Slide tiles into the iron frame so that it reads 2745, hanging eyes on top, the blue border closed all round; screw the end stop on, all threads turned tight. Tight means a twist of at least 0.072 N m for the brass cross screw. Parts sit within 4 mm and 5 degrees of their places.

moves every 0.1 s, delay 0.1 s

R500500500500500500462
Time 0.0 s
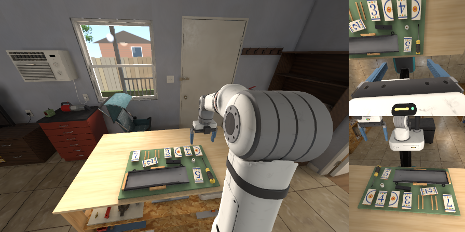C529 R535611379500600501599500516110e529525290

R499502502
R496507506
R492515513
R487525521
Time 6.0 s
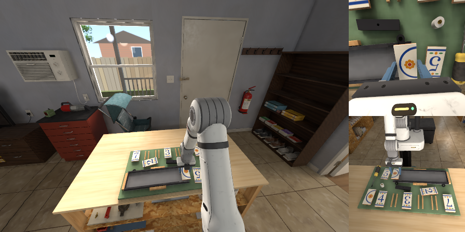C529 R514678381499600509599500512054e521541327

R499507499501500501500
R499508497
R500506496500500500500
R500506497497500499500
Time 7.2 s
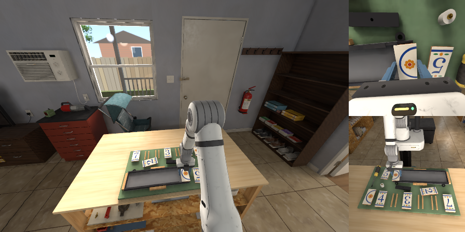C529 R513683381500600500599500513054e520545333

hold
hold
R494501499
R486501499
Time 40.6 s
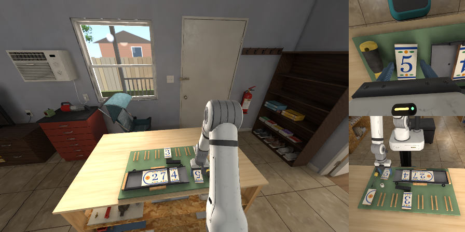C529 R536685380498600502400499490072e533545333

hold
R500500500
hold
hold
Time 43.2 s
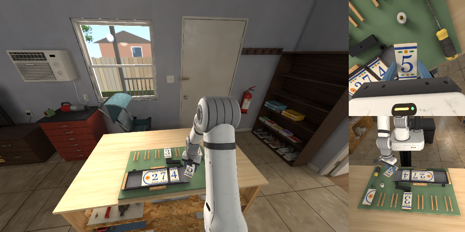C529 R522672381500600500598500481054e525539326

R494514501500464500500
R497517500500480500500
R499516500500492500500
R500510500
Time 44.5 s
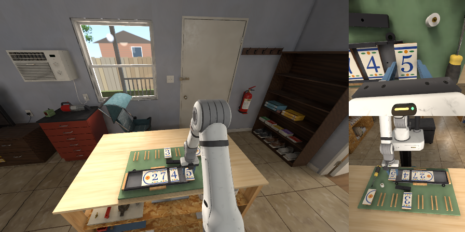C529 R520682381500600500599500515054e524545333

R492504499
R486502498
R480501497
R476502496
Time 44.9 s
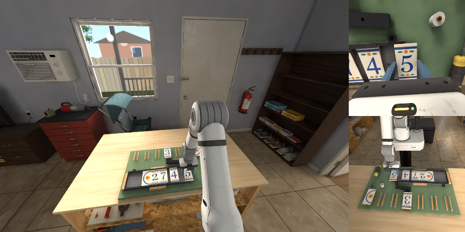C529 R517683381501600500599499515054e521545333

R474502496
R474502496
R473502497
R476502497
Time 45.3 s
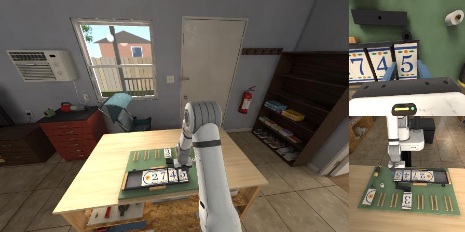C529 R508683380501600500599499515054e517545333

R480502497
R487502498500499501510
R493502499500499501507
hold
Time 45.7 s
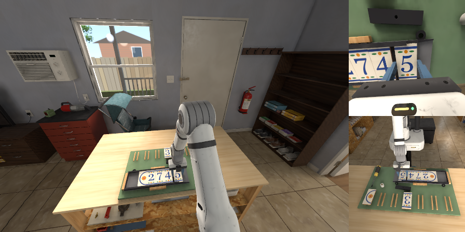C529 R501683379501600501599499516055e512545332

hold
hold
hold
hold
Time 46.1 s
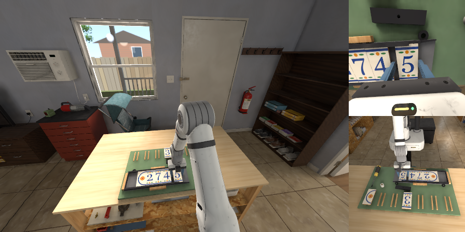C529 R500684379500600500599500516061e512545332

hold
R500492500
R500484501
R504473505
R510467512500501500500
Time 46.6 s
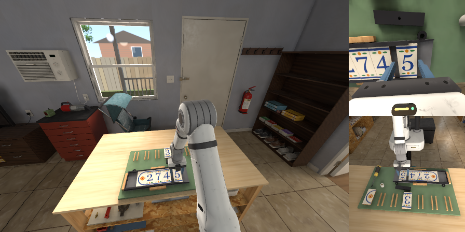C529 R501678380500600500599500516061e514542329

R522473527
R533485541499502500511
R541496550499502500500
R543499553
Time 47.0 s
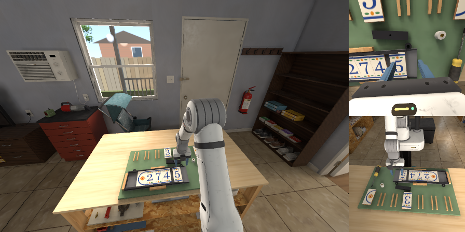C529 R512671394500600500599500514063e520544331

R543500553500502500500
R543500554
R544501554501502499500
R543501553501502499500
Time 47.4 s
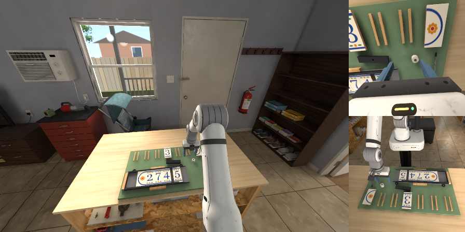C529 R529670415500600499599500512072e529554343

R539504548
R533507541
R523511528501501500500
R513511516
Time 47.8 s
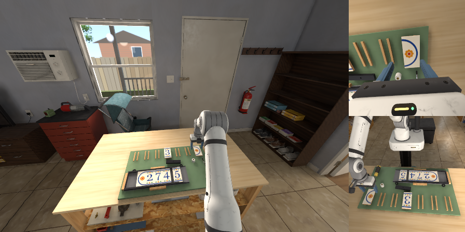C529 R543673431500600499599500510072e536566353

R504508506
hold
hold
hold
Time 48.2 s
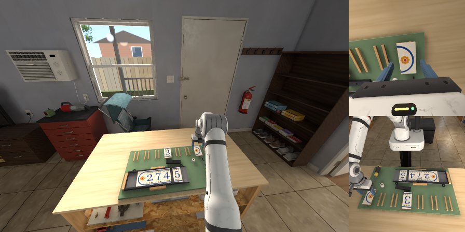C529 R544675433500600500600500510072e537568354

hold
R501504500
R502508501
R502514501
R501516501500500499500
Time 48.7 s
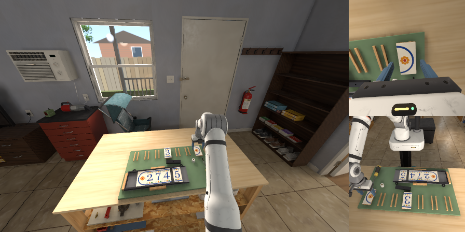C529 R544677434500600500600500510072e537570355

R501515500
R500511500
R500506500
hold
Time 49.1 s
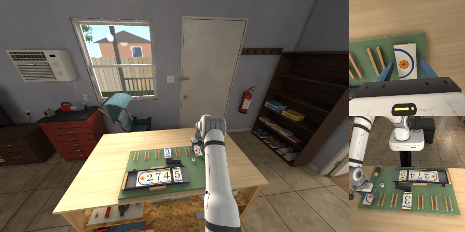C529 R545683434501600500600499510072e537572357

hold
R500500499500500500473
hold
hold
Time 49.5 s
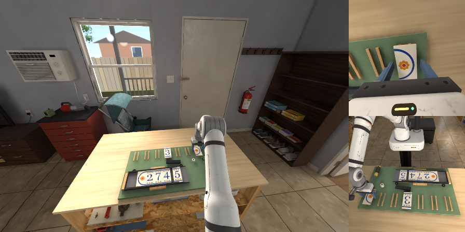C529 R545683434501600500600499510063e537572357

hold
hold
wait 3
R500493500
R500485499
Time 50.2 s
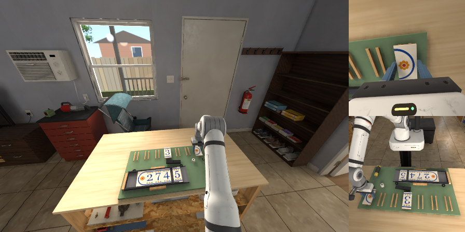C529 R545683434501600500600499510054e537572357

R498474495
R494469487
R486473471
R478484455500499500500
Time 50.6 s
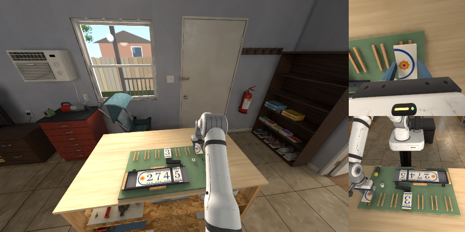C529 R543673430501600501600499510054e535562350

R474493444
R472497441499499501500
R472499440499499501500
R472500441499499501500
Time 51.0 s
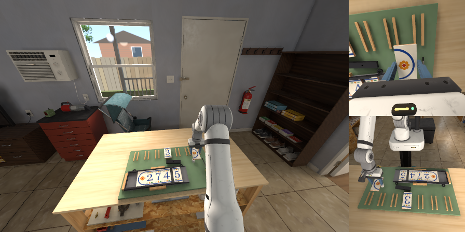C529 R534670412501600501599499511054e531551341

R473501443499499500500
R475504448499499500500
R481512460499499500500
R487519473
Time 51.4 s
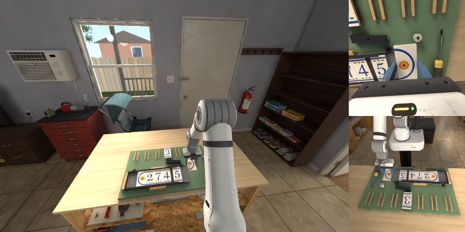C529 R524671389501600500599499512054e526542329

R494521486
R498517495
R500509499
hold
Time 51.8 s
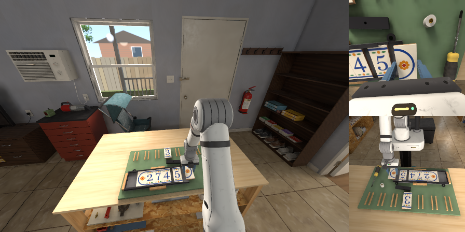C529 R520679381500600500599500513054e524543330

R500500500
hold
hold
R500504500
R501508501
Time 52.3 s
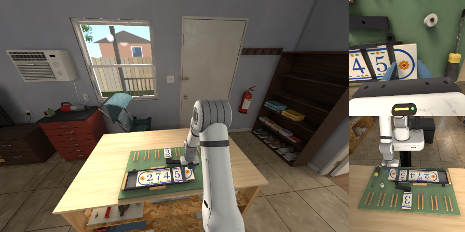C529 R520680382500600500599500513054e524543332

R501510501
R500509501
R495505499
R489502498
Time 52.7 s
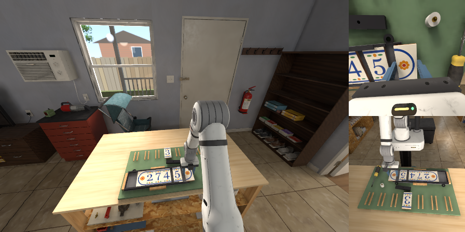C529 R520683382500600499599500513054e523545334

R482501497
R477501497
R475501497
R474501497
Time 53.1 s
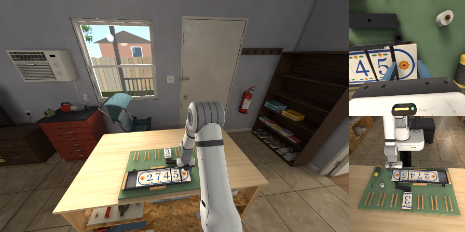C529 R512683381501600500599499513054e519545334

R474501496
R474501496
R478501497
R483501498500500501510
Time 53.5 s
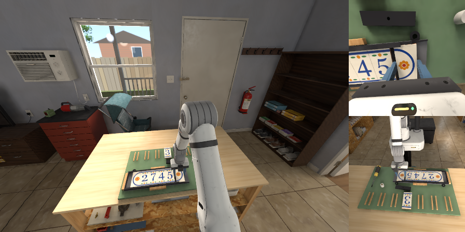C529 R502683380501600500599499513054e513545333

R490501499500500501507
hold
hold
hold
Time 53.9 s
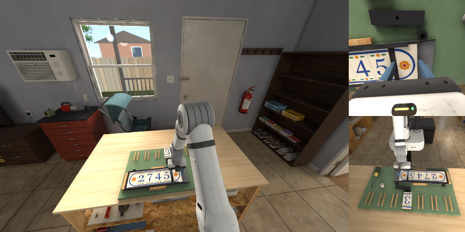C529 R500684379500600500599500513061e512546333

hold
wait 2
R500493500
R500485500501499500500
R499473502501495500500
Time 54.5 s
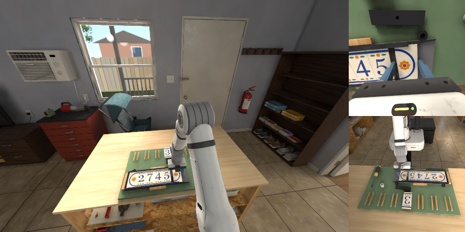C529 R500682379500600500599500513061e513544330

R498467506500488500500
R496473517499475500500
R495485526499461500481
R493496532500452500500
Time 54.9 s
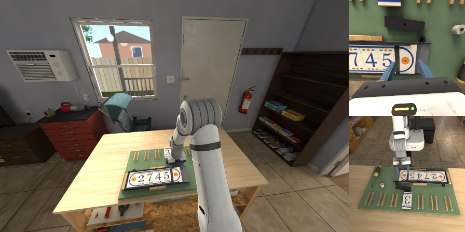C528 R499671384500600500593500536061e514541328

R492499533500449501500
R492500532500448501500
R493501532500448500500
R494504530500452500500
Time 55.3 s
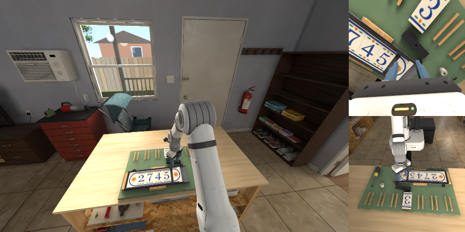C529 R496671396500600500548501588042e512547334

R494506525500459500500
R496510517500472501500
R498511510501484501500
hold
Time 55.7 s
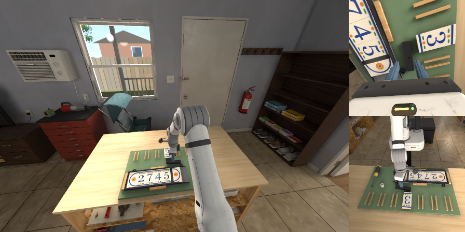C529 R494673405500600499502501600042e511552339

R500502501501498500500
hold
hold
R500505500500501500500
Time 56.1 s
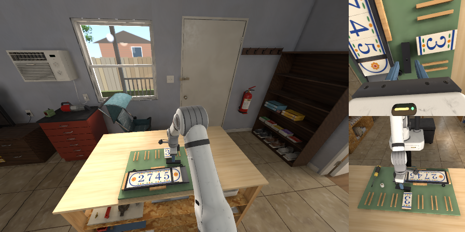C529 R494675406500600500496500600042e511553340

R500510500
R500516500500501500500
R500518500500501500500
R500516500
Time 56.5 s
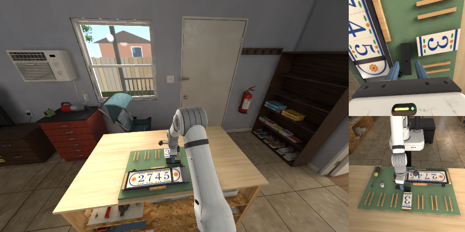C529 R494679406500600500497500600042e510555342

R500512500
R500507500
hold
hold
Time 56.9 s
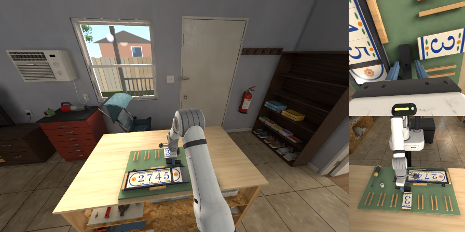C529 R494684406500600500498500600042e510557344

R500499499500500500473
hold
R500500500
hold
hold
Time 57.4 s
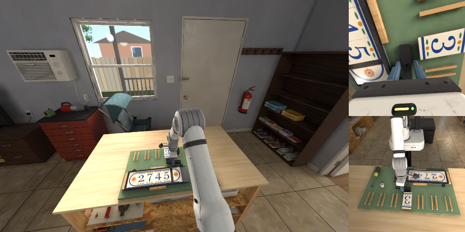C529 R494684406500600500498500600026e510557344

hold
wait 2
R500494500
R501486499500501500500
R502473498500503500500
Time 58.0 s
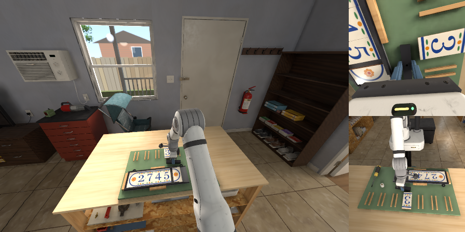C529 R494684406500600500498500600025e510557344

R504464495500508500500
R511469488500521500500
R518482480500534499500
R523493474500542499500
